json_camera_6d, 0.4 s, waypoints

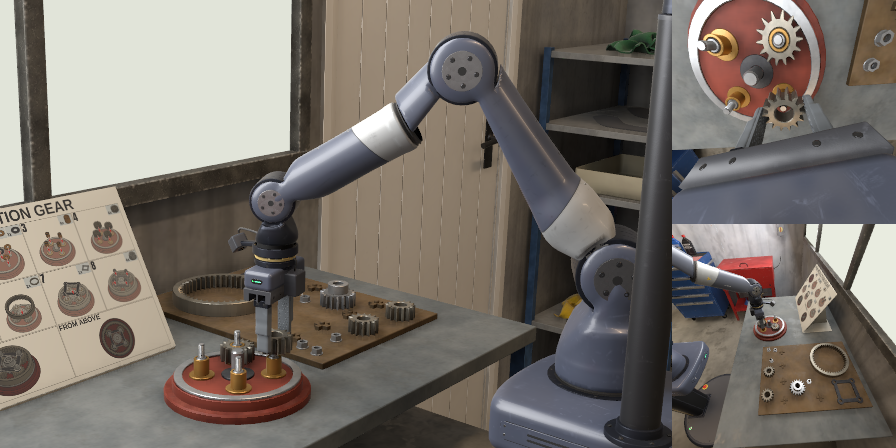R -95 176 1644, -2 97 25, 43 -22 87, 54. Base. Camera 673, 2 -97 -25
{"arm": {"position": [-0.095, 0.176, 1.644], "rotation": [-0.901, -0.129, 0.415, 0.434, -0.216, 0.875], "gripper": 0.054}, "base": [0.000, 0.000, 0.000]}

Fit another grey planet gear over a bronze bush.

{"arm": {"position": [-0.096, 0.204, 1.652], "rotation": [-0.901, -0.130, 0.415, 0.434, -0.216, 0.875], "gripper": 0.044}, "base": [0.000, 0.000, 0.000]}
